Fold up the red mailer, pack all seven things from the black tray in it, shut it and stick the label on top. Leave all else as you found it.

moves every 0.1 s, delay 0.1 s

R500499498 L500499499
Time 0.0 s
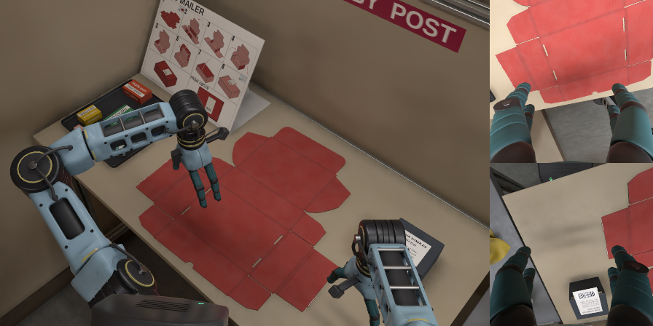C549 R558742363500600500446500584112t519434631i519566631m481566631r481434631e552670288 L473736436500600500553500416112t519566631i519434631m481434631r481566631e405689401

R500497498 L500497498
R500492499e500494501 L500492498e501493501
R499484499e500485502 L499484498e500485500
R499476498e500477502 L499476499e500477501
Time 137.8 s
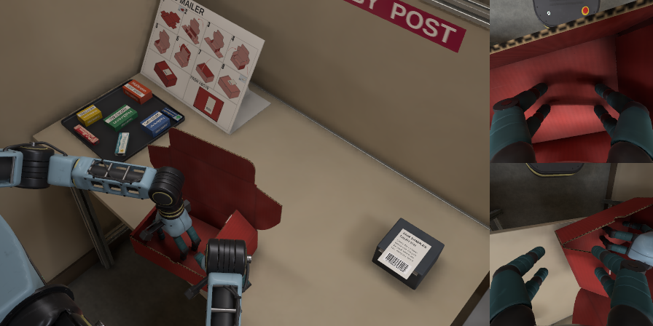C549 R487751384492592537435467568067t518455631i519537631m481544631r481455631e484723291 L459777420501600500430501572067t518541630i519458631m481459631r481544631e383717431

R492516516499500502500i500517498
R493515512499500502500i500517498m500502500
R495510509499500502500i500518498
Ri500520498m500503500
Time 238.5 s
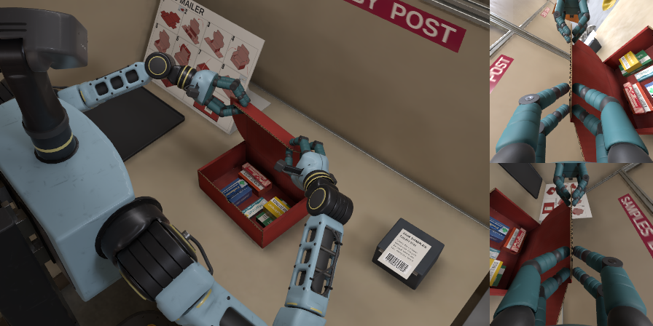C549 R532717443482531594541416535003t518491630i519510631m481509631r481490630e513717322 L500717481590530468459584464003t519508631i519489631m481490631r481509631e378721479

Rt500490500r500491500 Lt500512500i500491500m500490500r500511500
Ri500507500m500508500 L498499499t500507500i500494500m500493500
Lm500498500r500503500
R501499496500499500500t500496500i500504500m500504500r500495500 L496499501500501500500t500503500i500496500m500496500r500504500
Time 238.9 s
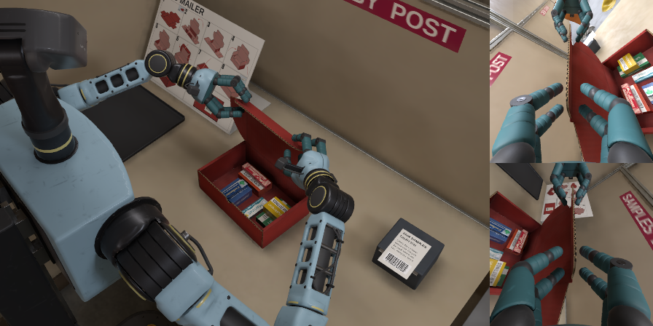C549 R532717443482531593542417536023t518480630i519520631m481520631r481481631e514717322 L499717481589531467458583464024t519520631i519480631m481480631r481520631e379720480

R506492477500496497500m500503500 L478491509503504500500
R512485458500491491500t500496500i500504500m500504500r500495500 L460485518509510499500t500504500i500496500m500496500r500504500
R516487460503479477500 L462487521522521494500
R516494476507468464500t500498500i500503500m500503500r500497500 L478494520535531488500t500503500i500497500m500498500r500503500
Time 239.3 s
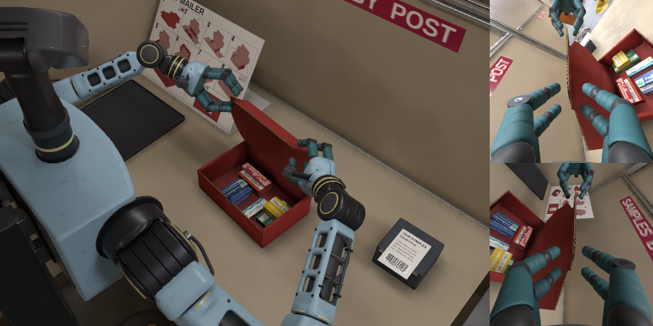C549 R534715436479533592538416538030t518477630i519523631m481523631r481477631e514714317 L493715484588532465456584469030t519523631i519477631m481477631r481523631e374717481

R517501492510461455500 L494501519543539484500i500498500m500498500
R518504498511459452500t500498500i500503500m500502500r500498500 L501504519547541483500t500502500i500497500m500497500r500503500
R517504498511458451500 L500504517548542483500i500498500m500498500r500502500
R515502496511458450500t500498500i500502500m500502500r500498500 L498502514548541483500t500502500i500498500m500498500r500502500
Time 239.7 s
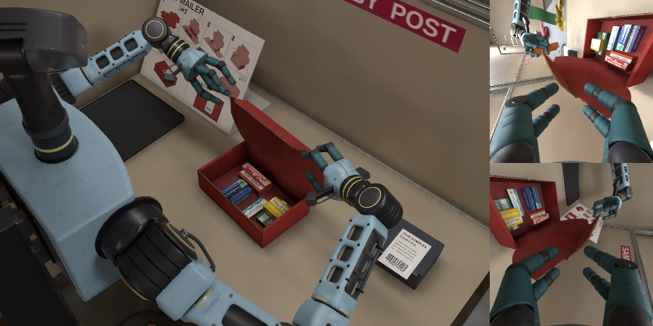C549 R541715430458541581468410529036t518474630i519526631m481526631r481474631e519713324 L488715492573542445476590536036t519526631i519474631m481474631r481526631e382714486

R513501496511458450500m500502500 L497501514548541483500
R513502496511459450500t500498500i500502500m500503500r500497500 L498501514547541483500t500502500i500498500m500498500r500502500
R514502497511459450500 L498502515547541483500m500498500r500502500
R515503498510460451500t500498500i500503500m500502500 L499503514547540483500t500502500i500498500m500497500r500503500
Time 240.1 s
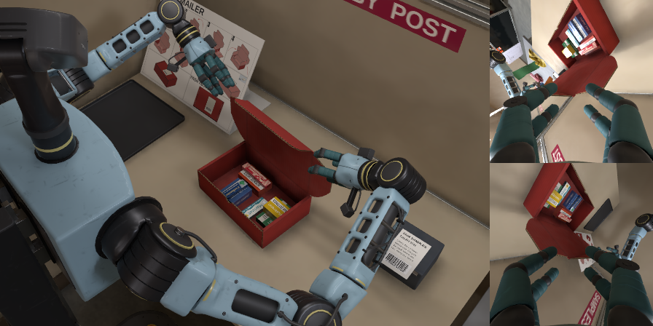C549 R546716428451560563417446488040t518472630i519528631m481528631r481472631e525707336 L487716497555561443524554581040t519528631i519472631m481472631r481528631e393708491

R515506502510462454500i500502500 L504506514545538484500i500498500m500498500r500502500
R514509507509467459500m500501500 L508509513539533486500
R509508507506478473500 L508508509526522491500
R504504504503490486500
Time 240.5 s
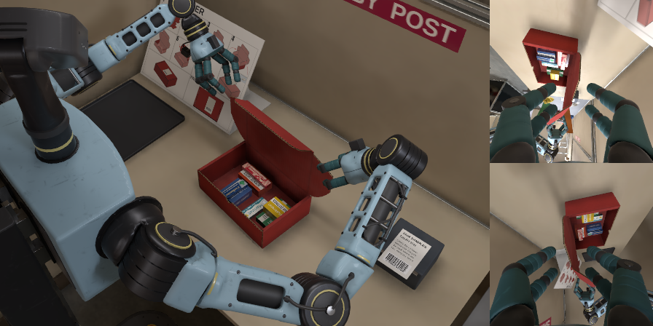C549 R552719429463578551417497445043t518471630i519530631m481529631r481471631e529702342 L489719502545578457567503575043t519530631i519470631m481470631r481530631e399703494

hold
R499499499500500499500 L499499499501500499500
hold
hold
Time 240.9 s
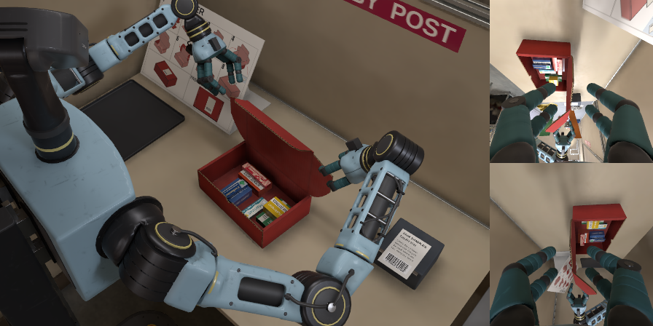C549 R552720430466580550420504441043t518471630i519530631m481530631r481471631e529702342 L490720503545580460570496571043t519530631i519470631m481470631r481530631e400702494

R493513508500501500500t500504500i500495500m500495500r500504500 L508513493500501500500t500495500i500505500m500505500r500495500
R487526516500502500500t500510500i500489500m500490500r500510500 L516526487t500489500i500511500m500511500r500489500
R484534520t500502500i500495499m500496499r500504499 L520533483499501501500t500497499i500505499m500505499r500495499
R486530518t500502500i500496500m500497500r500503500 L517530485t500496500i500504500m500504500r500497500
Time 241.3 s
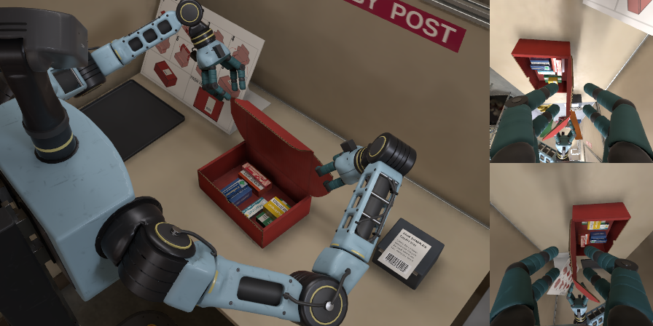C549 R550726433467580551419503442031t518476631i519524631m481524631r481476631e528703343 L493726500544580459571497570031t519523631i519476631m481476631r481524631e401703493

R490519512500501500500t500504500i500495500m500496500r500504500 L510520489500500500500t500495500i500505500m500505500r500495500
Rt500504501i500496501m500496501r500503501 L504509494t500496500i500504500m500504500r500496500
R497502500t500504500i500496500m500496500r500504500 Lt500495500i500505500m500505500r500496500
Rt500504500i500495500m500496500r500504500 Lt500495500i500505500m500505500r500496500
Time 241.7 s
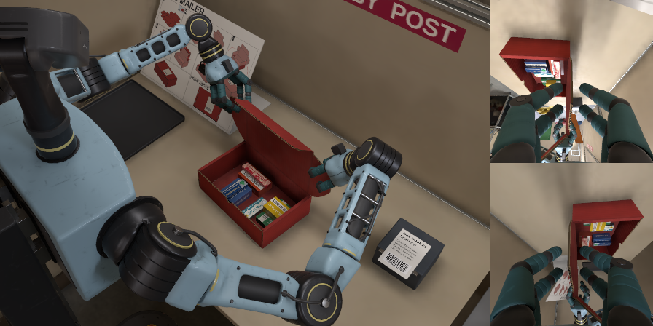C549 R547732438467580551418503442025t518479631i519520631m481521631r481479631e526707346 L497732497544580458571497570023t519519631i519480631m481480631r481520631e404706490

Rt500505500i500495500m500495500r500504500 Lr500496500
Ri500495500m500495500r500504500 Lt500495500i500505500m500504500r500496500
Rt500504500i500495500m500495500r500504500 Lt500495500i500505500m500505500r500496500
Rt500505500i500495500m500495500r500504500 Lt500495500i500505500r500496500
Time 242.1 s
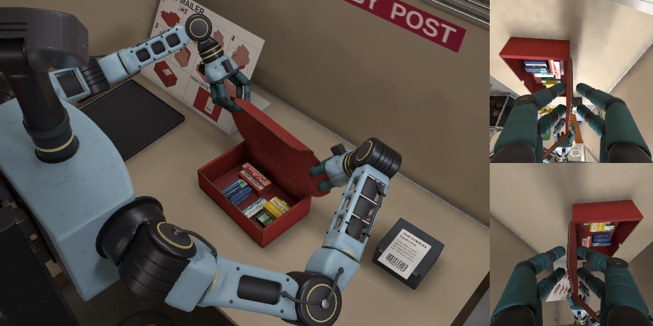C549 R547732437467580551418503442015t518484631i519515631m481516631r481483631e526707346 L497732497544580459571497570013t519514631i519485631m481485631r481516631e404707490

Rt500505500i500495500m500495500r500504500 Lt500495500i500505500m500505500r500496500
Rt500505500i500495500m500495500r500504500 Lt500495500i500505500m500505500r500496500
Rt500505500i500495500m500495500r500504500 Lt500495500i500505500m500505500r500496500
Rt500505500i500495500m500495500r500504500 Lt500499500i500505500m500499500r500496500
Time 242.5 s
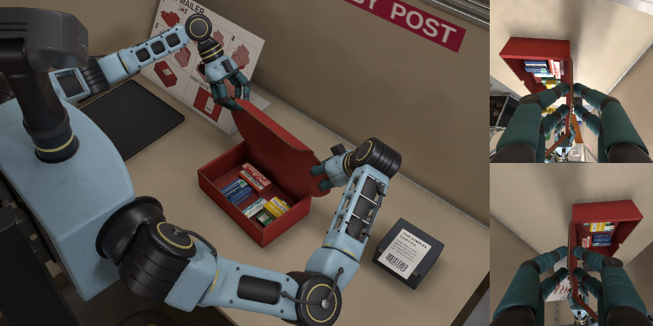C549 R547732437467580551418503442003t518490631i519509631m481510631r481488631e526707346 L497732497544580459571497570001t518508631i519491631m481490631r481511631e404707490

Rt500499500i500496500m500495500r500504500 Li500500499m500499500r500496501
Ri500500499m500500499r500504501 Lt500500499i500500499r500496500
Rt500499499i500500499m500501499r500504500 Lt500498499i500502499m500501499
Rt500506498i500495498m500495498r500503498 Lt500495498i500508497m500507497r500496497
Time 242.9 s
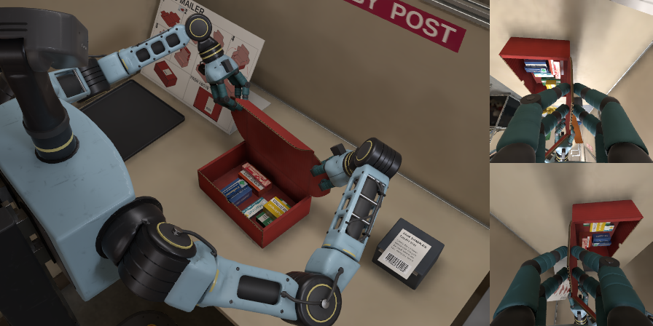C549 R547732437467580551418503442002t518489631i519507631m481508631r481491632e526707346 L497732497544580459571497570001t518508631i519491631m481489631r481507631e404706490

Rt500509497i500489496m500489496r500508496 Lt500492497i500513495m500512495r500492495
R498499499500502500500t500510496i500486494m500486494r500510494 L498499498500498500500t500492496i500514494m500512495r500491495
R495499496500515500500t500509497r500510495 L495500495500486500500
R490500493500530501500m500488495 L492500491500470500500i500512495m500510496
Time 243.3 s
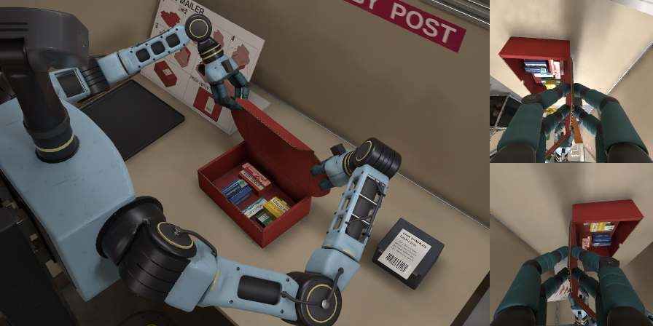C549 R547732437468580551417503444000t518491631i519506631m481507631r481492630e526707345 L497732497545580459570497571000t519507631i519493631m481492630r481506630e404707490

R483500491501546501500 L489500484499454500500t500492497
R478501492502556501500i500489495r500509496 L489501479499444499500
R475501497502561501500 L493501475498438498500
R475501502503563502500 L498501474498437498500
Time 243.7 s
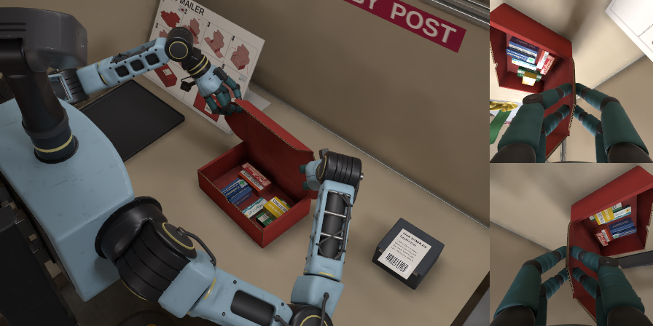C549 R542733435500580561400503496000t518491632i519505631m481508631r481493630e522711333 L494732493559580490521497598000t518508631i519494631m481491631r481506630e391712489

R477500507503563502500 L504500475498436497500
R480500511503562501500 L508500477499438497500e545528471
R484499512503554501500 L510499481499446497500
R488500511503543500500 L509500485500457497500
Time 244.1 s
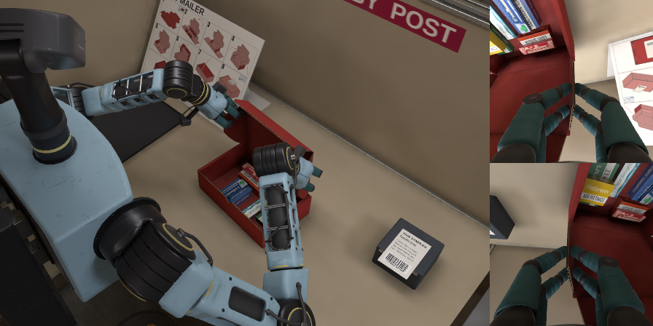C549 R535733437541578546425501566000t518491632i519505631m481508631r481493630e517719339 L494732486553578533448499585000t518508631i519494631m481492631r481506630e395720482

R491503505507526495500t500510496m500487494r500507497 L504503489504474493500
R492508497511512488500 L497508490510488487500
R491515492517503480500 L491515491517497480500
R490522489522500475500 L488522491522501475500
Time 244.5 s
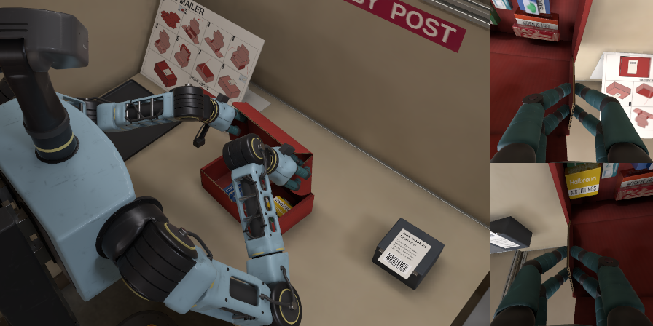C549 R533734439558573537447499585000t518491632i519505631m481508631r481493630e511724349 L496733483546573550425502566000t518508631i519494631m481491631r481506630e403725474

R491529491525499471500 L489529493525502472500i500510496m500511495r500493497
R493534493525498469500 L492534494527502471500
R496536496523497470500 L495537496526503472500
R497535498521497473500 L498536497523503475500
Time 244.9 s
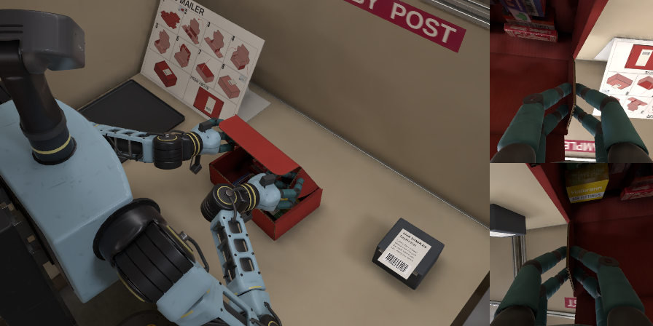C549 R530743436578532554446493584000t518491631i519505631m481508632r481493630e506727334 L493742481566532568427507568000t518508631i519494631m481490631r481505630e386728471

R497528499516497480500 L499529498518503481500
R498519500511497486500 L500521498512502487500
R499510500506498492500 L500512499507502493500
hold
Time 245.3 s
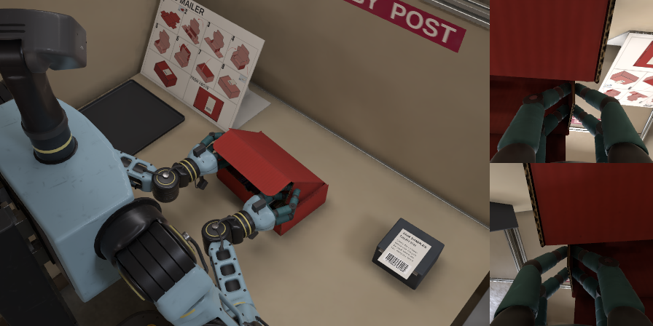C549 R530751436580502559441492580000t518491631i519505631m481507631r481493631e501730331 L493751480572502569431508572000t518508631i519494631m481491631r481505630e383731467

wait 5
R500499500
Lt501490496i500511495r500494498
hold
hold
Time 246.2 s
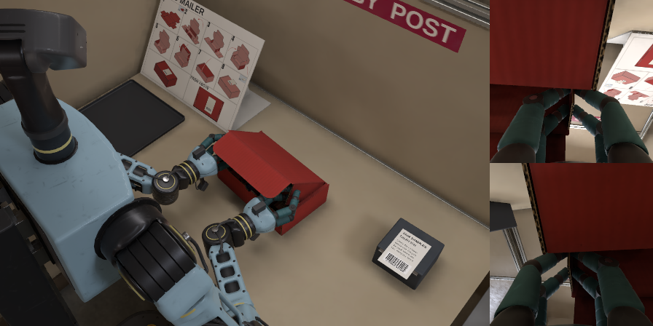C549 R530752436580500560440492580000t518491631i519505631m481507631r481492631e501730331 L493751480573500569432508573000t519508631i519494631m481491631r481506630e383731467

Rt500505498i500494498m500493497r500503499
Rt500501500i500501500m500499500r500499500
Rt500498500i500502500m500502500r500498500
Rt500496500i500504500m500504500r500496500
Rt500490499i500513499m500511499r500490500
Rt500488499i500513500m500512500r500488500
Rt500491499m500509500r500492500
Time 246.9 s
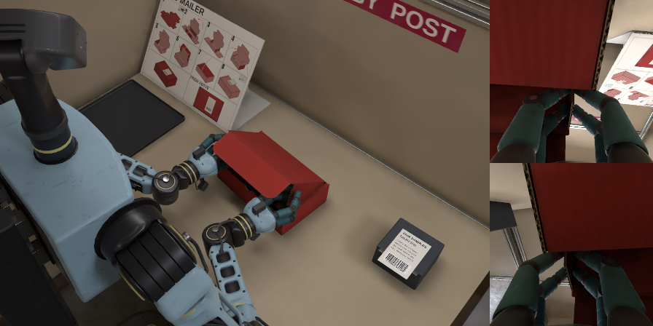C549 R530752436580500560440492580008t518485632i519510631m481511631r481488631e501730331 L493751480573500569432508573000t519508631i519494631m481491631r481506630e383731466

Rt500498500i500505500
Rt500502500
hold
R495499497
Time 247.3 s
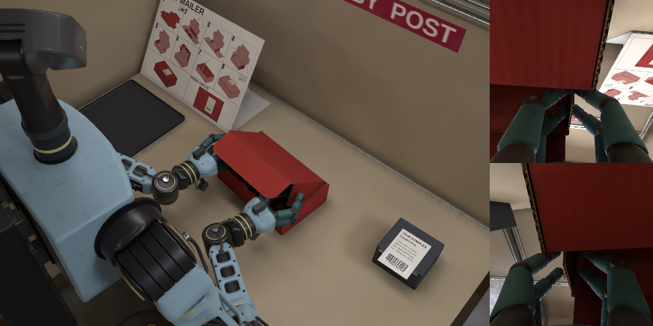C549 R530752436580500560440492580025t518478631i519520631m481520631r481480631e501730331 L493752480573500569432508573000t519508631i519494631m481491631r481506630e383731466

R488499491
R480500484
R474500477
R485498467499499504500t500496500i500504500m500504500r500496500
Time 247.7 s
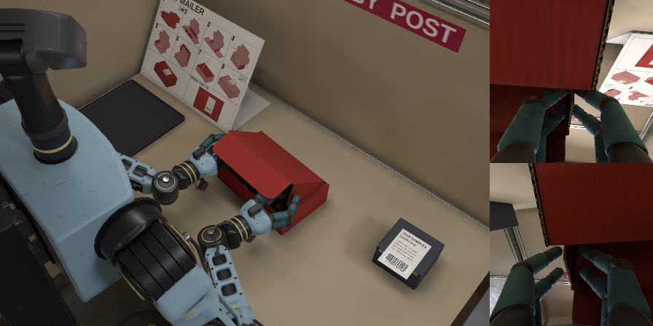C549 R526752434580501560440492580024t518480631i519520631m481520631r481480631e500730329 L493752480573500569432508573000t519508631i519494631m481491631r481506630e383731466

R508496456495495513500e521468453
R528491457491491523500t500493500i500507500m500507500r500493500e537448446
R535486471489488532500e544435455
R532481490489488538500t500494500i500507500m500507500r500493500e543434471
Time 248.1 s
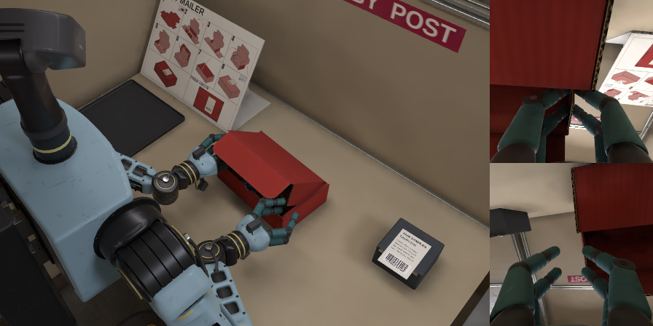C549 R527751420576515563438488577032t518475631i519524631m481524632r481476631e505721315 L493752480573500568432508573000t519508631i519494631m481491631r481505630e383731467

R528479505489488540500
R525478512489487541500t500494500i500506500m500506500r500494500
R522480517490487540500
R522481520491487539500t500498500i500502500m500502500r500498500
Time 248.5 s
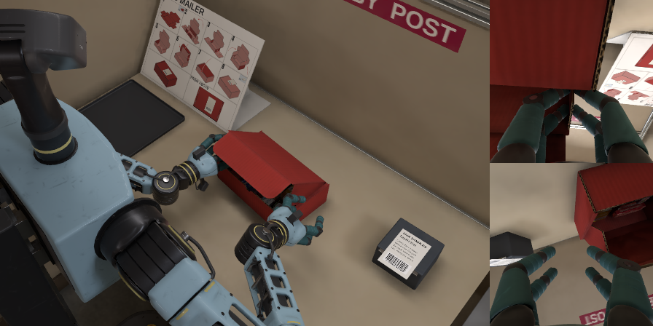C549 R537747419549554568437468571045t518469631i519530631m481531632r481469631e519700308 L493752480573500569432508573000t519508631i519494631m481491631r481506630e383731466

R520486530490484538500t500497500i500504500m500504500r500496500
R517491543490479538500t500499500i500501500m500501500r500499500 Lr500495498
R512496551491476538500t500495500i500505500m500505500r500495500 Lt500496498i500505498m500505498r500498499
R509498552492476536500 Lt500501500i500499500m500499500r500501500
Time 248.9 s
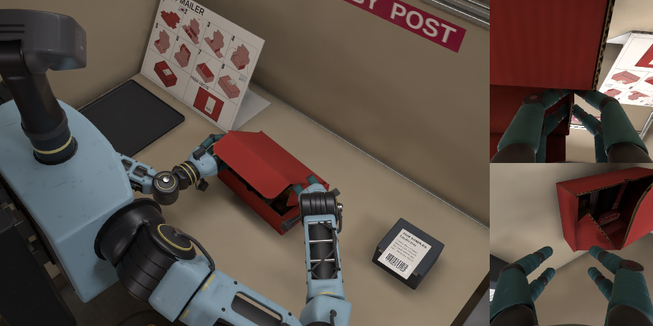C549 R543744426513575565444451567051t518466631i519534631m481534632r481466631e527694318 L493752480573500569432508572000t519508631i519494631m481491631r481506630e383731466

R505500548493478532500 Lt500502500i500498500m500497500r500502500
R496508540495485521500 L499500500t500504500i500496500m500496500r500504500
R489518531 Lt500511500i500487500m500489500r500512500
R488524519499499502500 Lt500511499i500489500m500491500
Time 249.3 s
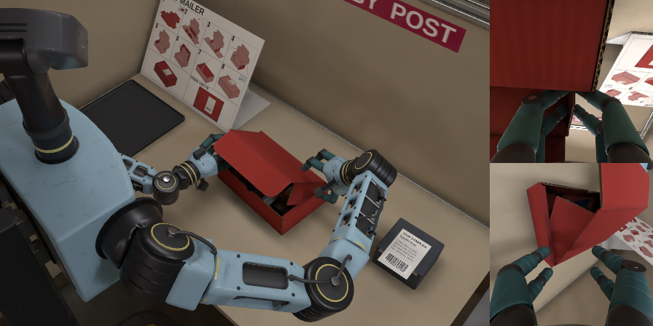C549 R545744445459574553452433557059t518462631i519537631m481537632r481463631e530699350 L493752481573501569431508572003t519511632i519492631m481488631r481508631e383731466

R492523509 Lt500507499m500495500
R496520503 Lt500501499
R498515501 L498500499t500499500
R499510500 L493500494
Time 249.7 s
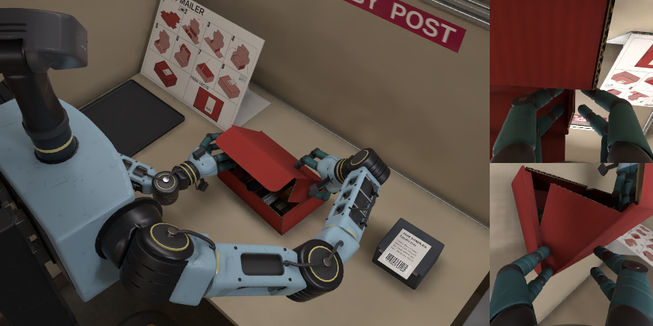C549 R542751451456573552453432556062t518461631i519540631m481538632r481462631e528702357 L493752480573501569432508572023t519520631i519481631m481481631r481519631e383731466

Ri500497500 L485500487
Ri500496500 L475499479e485499498
Ri500495500r500498501 L468499474e479497499
Ri500494500r500497501 L461496472501507505500
